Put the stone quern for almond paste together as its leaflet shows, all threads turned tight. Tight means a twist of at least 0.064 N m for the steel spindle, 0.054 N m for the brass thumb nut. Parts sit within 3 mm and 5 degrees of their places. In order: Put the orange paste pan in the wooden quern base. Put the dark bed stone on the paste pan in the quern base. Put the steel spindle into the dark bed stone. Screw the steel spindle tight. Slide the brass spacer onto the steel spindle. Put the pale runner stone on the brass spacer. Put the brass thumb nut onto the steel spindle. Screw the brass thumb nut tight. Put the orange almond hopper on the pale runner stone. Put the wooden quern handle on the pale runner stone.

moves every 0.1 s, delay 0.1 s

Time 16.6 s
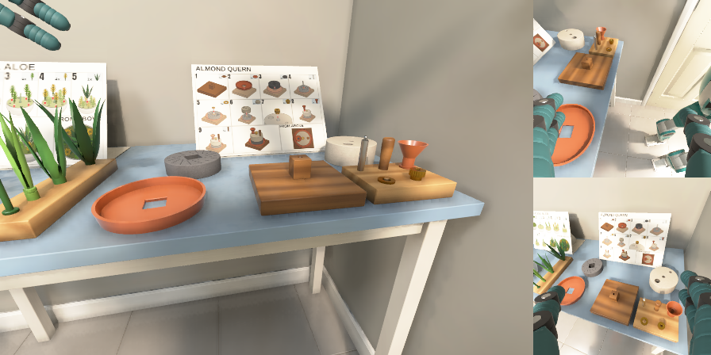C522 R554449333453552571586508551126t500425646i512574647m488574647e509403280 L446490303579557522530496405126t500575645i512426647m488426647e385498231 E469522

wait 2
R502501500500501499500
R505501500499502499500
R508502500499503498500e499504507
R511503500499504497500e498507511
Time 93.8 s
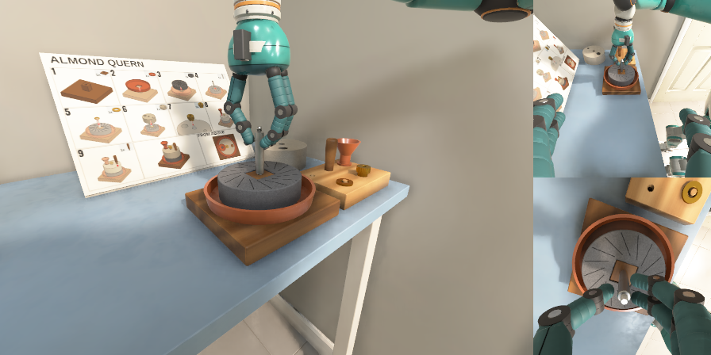C522 R494522341501600500591499459018t500482646i512517646m488517647e567473331 L420472287568555549559500419126t500575645i512426647m488426647e373491205 E469522

R499499500500492500500i500496500m500495500
Rt500506500i500495500m500495500
Rt500506500m500495500
Rt500506500i500495500m500500499
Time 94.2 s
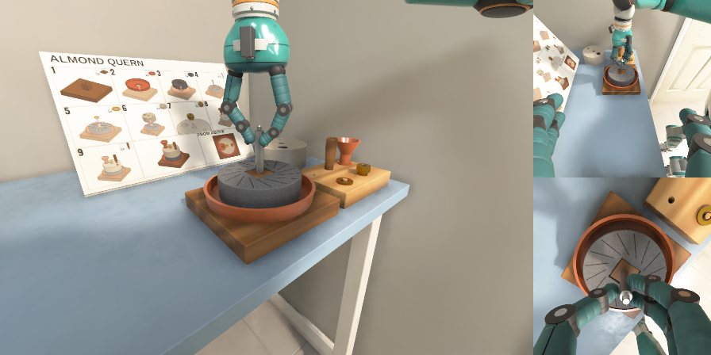C522 R494521341501600500597499477007t500488646i512513646m488513647e566473332 L420472287568555549559500419126t500575645i512426647m488426647e372490205 E469522

Rt500500499i500495500m500501499
Rt500506497i500497499m500495498
Rt500510495i500495497m500490497
Rm500490497
R500500500500503500500
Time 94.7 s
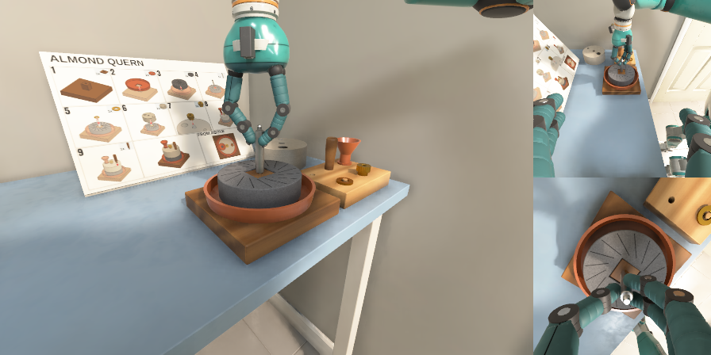C522 R494521341501600500597499477003t500491646i512509646m488512646e566473332 L420472287568555549559500419126t500575645i512426647m488426647e372490205 E469522

R501500501500515500500
R501500501500529500500
R501500502500542500500
R502500502500550500500
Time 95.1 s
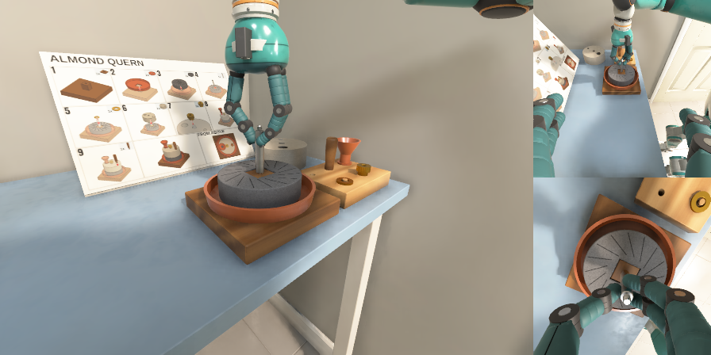C522 R494521341501600500590499456002t500491646i512509646m488512646e566473332 L420472287568555549559500419126t500575645i512426647m488426647e372490205 E469522

R502500502500554500500t500510495m500491497
R503500501500555500500t500511495i500495498m500490497e503497499
R503500501500555500500t500512494i500494498m500489496
R503500501500555500500t500512494i500493497m500488495
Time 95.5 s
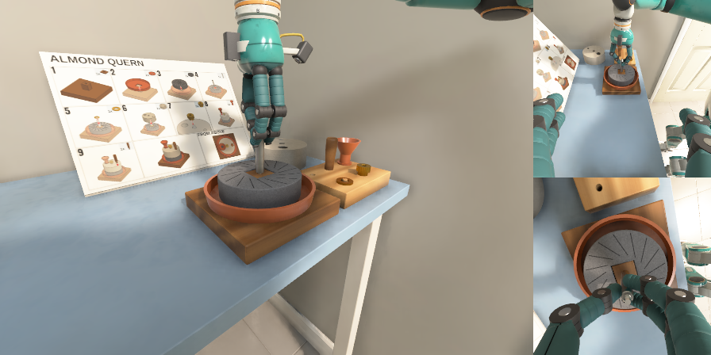C522 R495522342501600500533500406001t500492645i512509646m488512647e567473331 L420472287568555549559500419126t500575645i512426647m488426647e373490205 E469522

R503500500500555500500t500512494
R503500500500555500500
R502500499500555500500
R502500499500556500500e503497500
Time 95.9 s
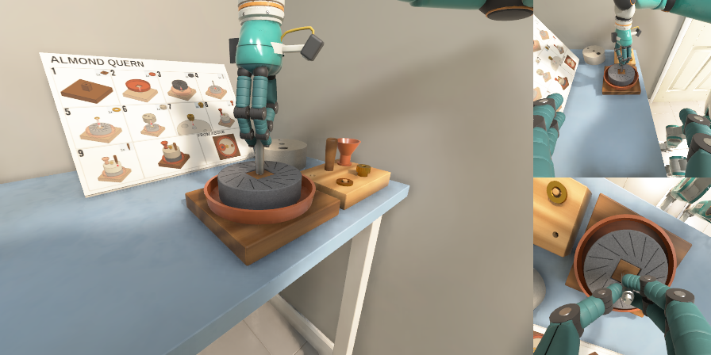C522 R496522341501600500454501411001t500492645i512508645m488512647e568473331 L420472287568555549559500419126t500575645i512426647m488426647e373491205 E469522

R502500499500555500500
R502500499500555500500
R501500499500555500500
R501500499500555500500
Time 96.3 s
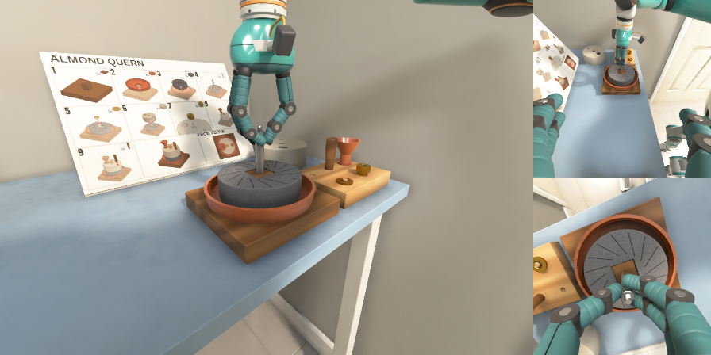C522 R497522341501600500404501473000t500493645i512508645m488512647e569473331 L420472287568555549559500419126t500575645i512426647m488426647e373490205 E469522

R500500499500556500500
R500500499500556500500
R500500499500555500500e500498500
R499500500500555500500
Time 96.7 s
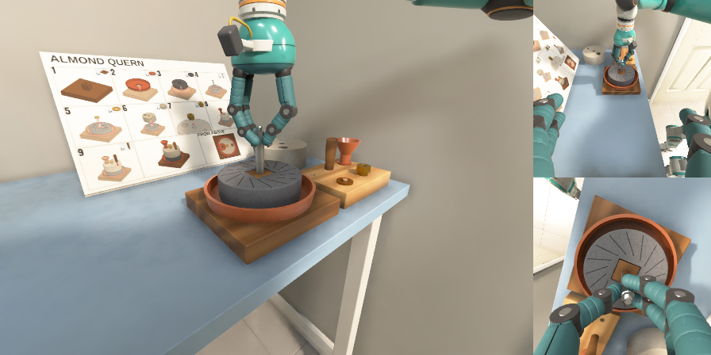C522 R496522340501600500415501552000t500493645i512508645m488512647e569473331 L420472287568555549559500419126t500575645i512426647m488426647e373490205 E469522

R499500500500556500500
R499500500500556500500
R499500501500555500500
R499500501500555500500
